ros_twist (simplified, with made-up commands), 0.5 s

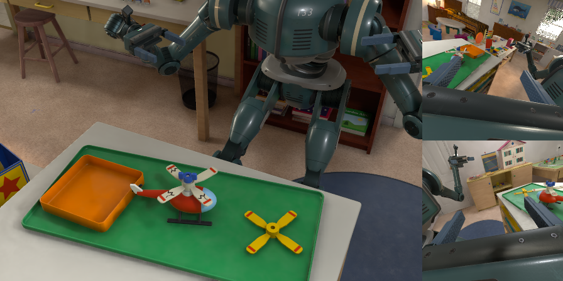R 374 -250 233, 18 98 -7, 98 -18 0, 110. L 314 293 315, 48 -87 -7, -87 -49 8, 110. Base. Camera 1328 416 848, -67 -38 -64, -47 88 -3

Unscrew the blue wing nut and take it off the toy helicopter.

right_twist: {linear: {x: 0.000, y: 0.000, z: 0.000}, angular: {x: 0.00, y: 0.00, z: 0.00}}
right_gripper: {position: 0.110}
left_twist: {linear: {x: 0.000, y: 0.000, z: 0.000}, angular: {x: 0.00, y: 0.00, z: 0.00}}
left_gripper: {position: 0.110}
cmd_vel: {linear: {x: 0.237, y: -0.145}, angular: {z: 0.053}}
